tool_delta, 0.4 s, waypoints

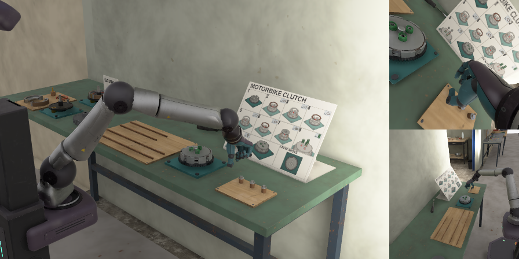R 147 729 1558, 0 100 0, 48 0 87, 18, tips 17 23 106, 17 68 108, 6 44 75, -10 40 66, -21 39 60. Base. Camera 787, 0 36 93, 100 0 0

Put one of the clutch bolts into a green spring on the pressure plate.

R471494526500500502496t500502500i500498500m500500499r499500500l500501500 B500500500
